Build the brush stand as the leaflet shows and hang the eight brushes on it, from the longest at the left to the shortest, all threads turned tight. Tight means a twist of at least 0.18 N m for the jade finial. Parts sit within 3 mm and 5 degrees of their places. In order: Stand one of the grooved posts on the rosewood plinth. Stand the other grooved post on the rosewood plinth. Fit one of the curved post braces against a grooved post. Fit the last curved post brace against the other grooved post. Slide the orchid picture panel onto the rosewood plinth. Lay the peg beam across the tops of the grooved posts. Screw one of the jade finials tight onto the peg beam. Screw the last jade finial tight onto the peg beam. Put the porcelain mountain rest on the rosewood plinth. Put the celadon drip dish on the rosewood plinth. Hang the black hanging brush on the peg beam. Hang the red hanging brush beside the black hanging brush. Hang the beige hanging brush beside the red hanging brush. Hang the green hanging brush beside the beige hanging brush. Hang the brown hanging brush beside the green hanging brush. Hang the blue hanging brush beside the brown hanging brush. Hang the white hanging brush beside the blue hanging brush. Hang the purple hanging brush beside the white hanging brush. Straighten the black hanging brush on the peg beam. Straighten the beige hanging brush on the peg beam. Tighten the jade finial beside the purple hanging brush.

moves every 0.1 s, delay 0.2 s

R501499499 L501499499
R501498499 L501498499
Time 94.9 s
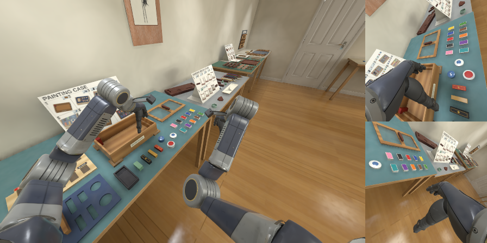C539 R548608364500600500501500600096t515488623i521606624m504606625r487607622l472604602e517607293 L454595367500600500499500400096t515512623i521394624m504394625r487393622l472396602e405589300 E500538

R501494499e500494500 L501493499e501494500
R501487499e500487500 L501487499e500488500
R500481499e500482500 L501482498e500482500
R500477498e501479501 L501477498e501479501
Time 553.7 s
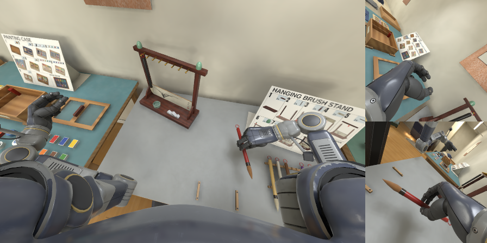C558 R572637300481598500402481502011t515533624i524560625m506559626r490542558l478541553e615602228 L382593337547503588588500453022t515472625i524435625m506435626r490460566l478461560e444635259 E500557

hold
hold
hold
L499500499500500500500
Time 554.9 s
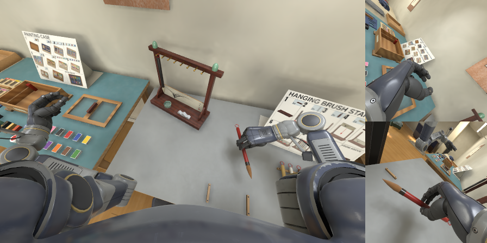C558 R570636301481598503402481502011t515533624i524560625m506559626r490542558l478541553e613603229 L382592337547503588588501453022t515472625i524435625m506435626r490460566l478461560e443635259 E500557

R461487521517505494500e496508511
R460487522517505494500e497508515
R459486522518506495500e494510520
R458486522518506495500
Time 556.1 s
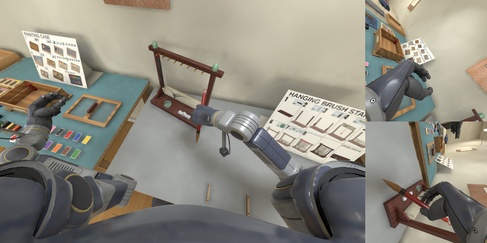C558 R519618334515569571402501520011t515533624i524560625m506559626r490542558l478541553e594620267 L382592337547503588588501453022t515472625i524435625m506435626r490460566l478461560e443635259 E500557

R460493529518506494500
R461495532518505494500
R463498535517504495500
R465501538516504495500
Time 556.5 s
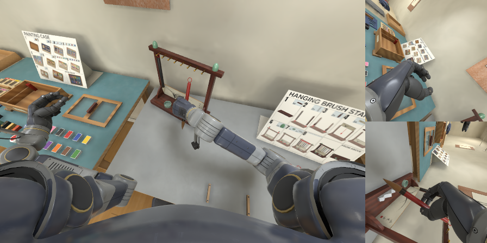C558 R502614347527547584404503529011t515533624i524560625m506559626r490542558l478541553e577621283 L382592337547503588588501453022t515472625i524435625m506435626r490460566l478461560e444635259 E500557

R467505541515505495500
R468507544515504495500e469485525
R468507545515504495500e467482524
R470507544514504495500e464482521
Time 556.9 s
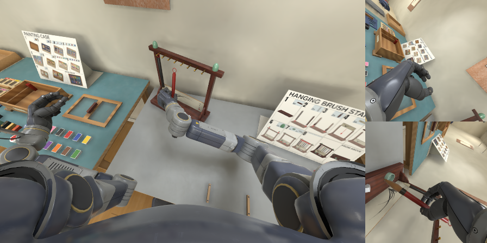C558 R488613362535528589407503536011t515533624i524560625m506559626r490542558l478541553e567618292 L382593337547503588588501453022t515472625i524435625m506435626r490460566l478461560e444635259 E500557

R476506540512503496500e467483517
R484504536510502497500
R494502531507502498500
R502501525504501499500
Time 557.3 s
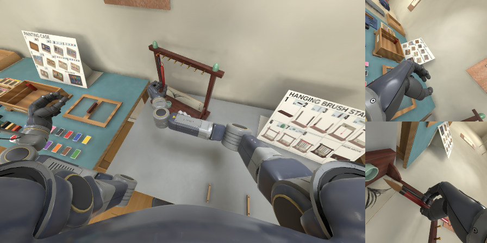C558 R476616381542507590409502542011t515533624i524560625m506559626r490542558l478541553e552610301 L382593337547503588588501453022t515472625i524435625m506435626r490460566l478461560e444635259 E500557

R507500518
R508499512501500500500
R507499506
hold
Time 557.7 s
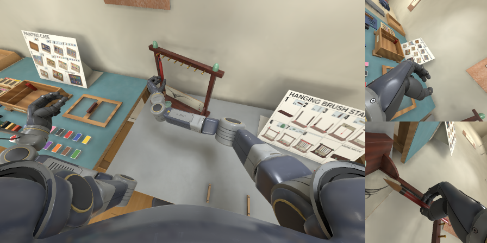C558 R475616392544500590410501544011t515533624i524560625m506559626r490542558l478541553e547606304 L382592337547503588588501453022t515472625i524435625m506435626r490460566l478461560e444635259 E500557

R501500499
hold
hold
R502499500500501499500
R503499501
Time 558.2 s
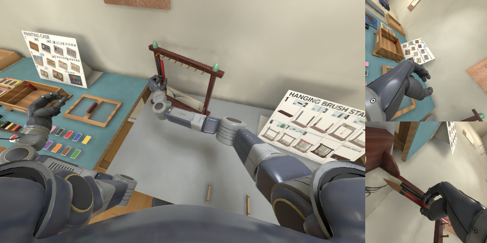C558 R476616394544499590410501544011t515533624i524560625m506559626r490542558l478541553e547606304 L382593337547503588588501453022t515472625i524435625m506435626r490460566l478461560e444635259 E500557

R504499504500501499500
R505499506
R506499506
R507499506
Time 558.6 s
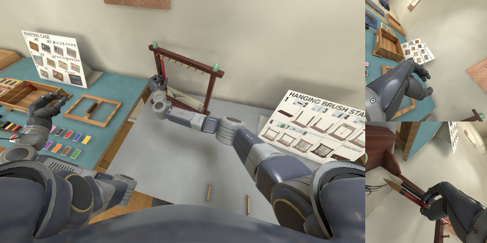C558 R477617395545499589411503545011t515533624i524560625m506559626r490542558l478541553e547605305 L382592337547503588588501453022t515472625i524435625m506435626r490460566l478461560e444635259 E500557

R505501505
R503502503
R502502500
R501502499
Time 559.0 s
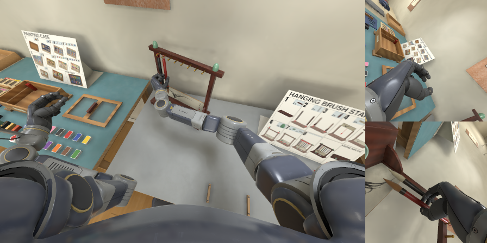C558 R479617398545499589411503545011t515533624i524560625m506559626r490542558l478541553e547605305 L382592337547503588588501453022t515472625i524435625m506435626r490460566l478461560e444635259 E500557

hold
R501500499
hold
hold
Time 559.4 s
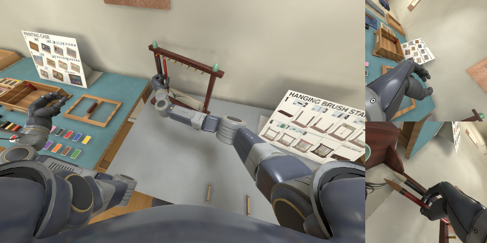C558 R479618398545499589411503545011t515533625i524560625m505559625r490542558l478541553e547605305 L382592337547503588588501453022t515472625i524435625m506435626r490460566l478461560e444635259 E500557

hold
Rt500506499i500498500m500497499
Rt500502500i500499500m500499500
Rt500499500i500501500m500501500
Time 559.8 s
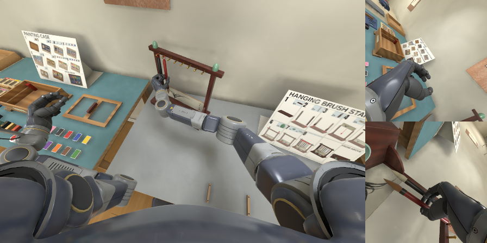C558 R479618398545499589411503545011t515533625i524560625m505559626r490542558l478541553e547605305 L382593337547503588588501453022t515472625i524435625m506435626r490460566l478461560e444635259 E500557

Rt500498500i500502500m500502500
Rt500497500i500504500m500503500
Rt500497500i500504500m500504500
Rm500504500r500500502l500500502
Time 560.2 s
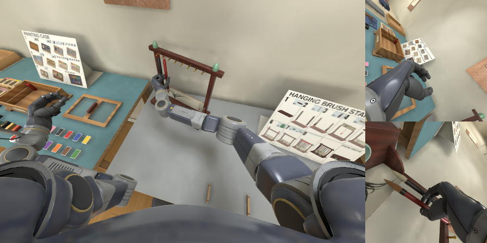C558 R479618398545499589411503545015t514531625i524561626m506561626r490542558l478541553e547605305 L382593337547503588588501453022t515472625i524435625m506435626r490460566l478461560e444635259 E500557

Rr500499505
Rt501500500r500499504l501498503
Rm501500500r499500503l500498504
R501499498r500500502l500499502
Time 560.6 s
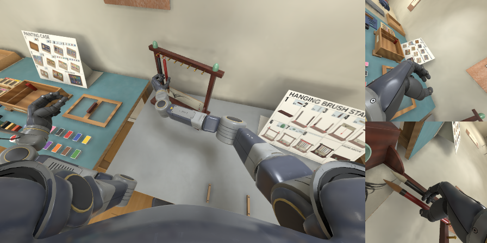C558 R479618398545499589411503545021t514528625i524565626m506565626r490542560l478541554e547605305 L382592337547503588588501453022t515472625i524435625m506435626r490460566l478461560e444635259 E500557

R499499494r500500502l500500502
R497499490r500500502l500500502
R493499484
R491500480r500499501l501500501
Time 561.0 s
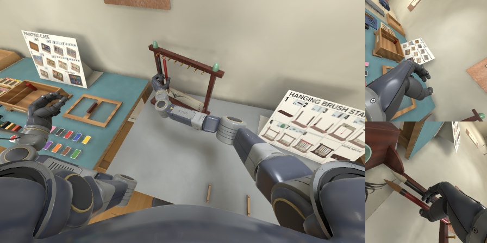C558 R478618397545499589411503545021t515528625i524565626m506565626r490541564l478539558e547606304 L382592337547503588588501453022t515472625i524435625m506435626r490460566l478461560e444635259 E500557

R490500476r500499501
R489500474
R490500476
R492500480e495501498
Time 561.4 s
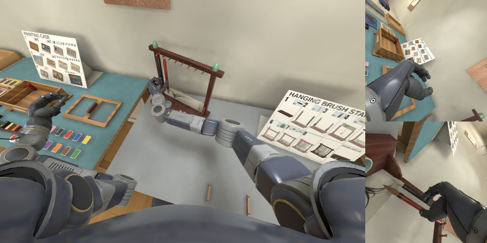C558 R475618390545499589411503545021t515528625i524565626m507565626r490540566l479539559e546608303 L382593337547503588588501453022t515472625i524435625m506435626r490460566l478461560e444635259 E500557

R495499488
hold
hold
hold
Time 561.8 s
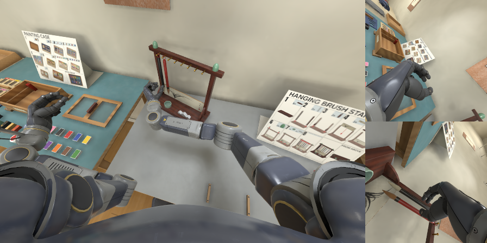C558 R470619382545499589411503545021t515528625i524565626m507565626r490540566l479539559e545609301 L382593337547503588588501453022t515472625i524435625m506435626r490460566l478461560e444635259 E500557

hold
hold
R502499499
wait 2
R501499498
